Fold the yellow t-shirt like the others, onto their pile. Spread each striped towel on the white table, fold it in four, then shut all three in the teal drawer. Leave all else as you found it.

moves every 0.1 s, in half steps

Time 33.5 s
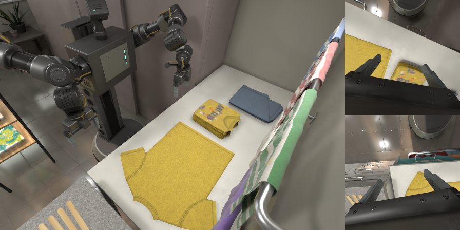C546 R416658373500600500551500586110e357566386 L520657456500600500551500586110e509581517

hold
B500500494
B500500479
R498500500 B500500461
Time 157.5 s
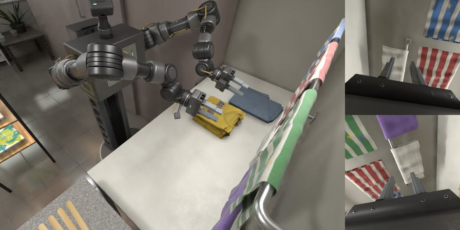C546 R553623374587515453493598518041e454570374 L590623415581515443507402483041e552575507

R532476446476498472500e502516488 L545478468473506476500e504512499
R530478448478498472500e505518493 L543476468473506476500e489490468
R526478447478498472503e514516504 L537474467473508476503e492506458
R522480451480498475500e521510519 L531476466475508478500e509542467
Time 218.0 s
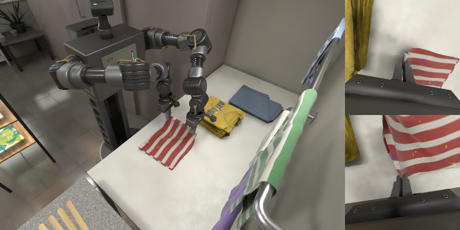C546 R503687430512599490440499420003e472589389 L536687406499600499439499420005e537591464

R476466470 L478464472
R476468470e473468468 L478468468
R474470468e471468467 L475472466
R474472468e471472467 L475474466
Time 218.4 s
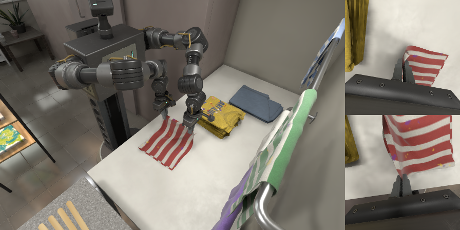C546 R499680424513599490440500420003e467583382 L531681400500600500440500420005e531588460

R476478472e474480468 L476478472
R481484479e481486477 L481484477
R490494488500500500500e490492486
L499498496
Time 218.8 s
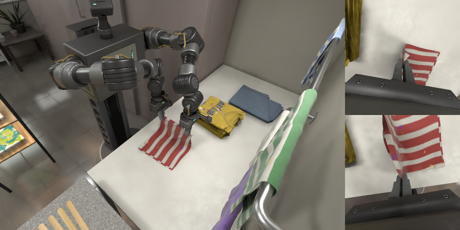C546 R495677420513599491440500420003e463580378 L528677396500600500439500420005e526587456

hold
L500500500
hold
hold
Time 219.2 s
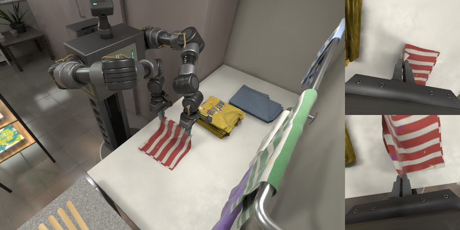C546 R495677419513599490440500420003e463580378 L528677396500600500440500420005e526587456

R500498502500498500500 L502500502 B500500499
R501498504 L503500505 B500500496
R503500507 L505500507500498500500 B501500493
R503500509500498500500 L505500509 B501500489
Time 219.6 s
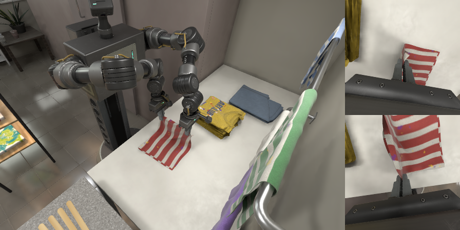C546 R495677419513599490439500420003e462580378 L527677395500600499439500421005e526587455

R504500511 L508500513500496500500 B502500485
R504500513500496500500 L509500518500496500500 B502500482
R508500515500494500500 L515500522500494500500 B502500480
R511500520500492500500 L518500529500494500500 B502500479
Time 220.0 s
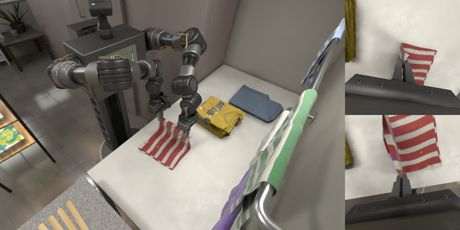C546 R493677417512599490438500422003e459580377 L525677393500600500437500422005e529586452

R515500524500492500500 L521498534500492500500 B502500478
R516500527500492500500 L523498536500492500500 B502500478
R516500529500492500500 L525500536500492500500 B502500479
R516500527500492500500 L525500536500492500500e526490528 B502500481
